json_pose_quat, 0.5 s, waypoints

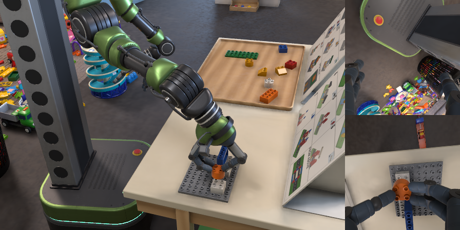R 565 -601 822, 4 -1 -100, -98 20 -4, 19, tips 0 -19 129, 12 17 131, -12 18 131. L 142 210 592, -50 -10 -86, -74 -47 48, 126, tips 0 75 145, 12 -74 147, -12 -74 147. Base. Camera 594 -1336 1478, -14 82 -56, 99 13 -6
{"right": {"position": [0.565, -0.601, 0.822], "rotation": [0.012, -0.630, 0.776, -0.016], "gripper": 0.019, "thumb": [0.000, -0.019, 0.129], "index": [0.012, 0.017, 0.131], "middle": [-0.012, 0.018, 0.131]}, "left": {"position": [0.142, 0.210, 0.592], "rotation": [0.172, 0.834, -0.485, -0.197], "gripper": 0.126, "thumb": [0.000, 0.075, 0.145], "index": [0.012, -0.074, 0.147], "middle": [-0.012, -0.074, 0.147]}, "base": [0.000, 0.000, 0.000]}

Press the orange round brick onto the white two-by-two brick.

{"right": {"position": [0.564, -0.601, 0.805], "rotation": [0.011, -0.630, 0.776, -0.020], "gripper": 0.005, "thumb": [0.000, -0.012, 0.125], "index": [0.012, 0.011, 0.128], "middle": [-0.012, 0.013, 0.129]}, "left": {"position": [0.142, 0.211, 0.592], "rotation": [0.173, 0.834, -0.485, -0.197]}}
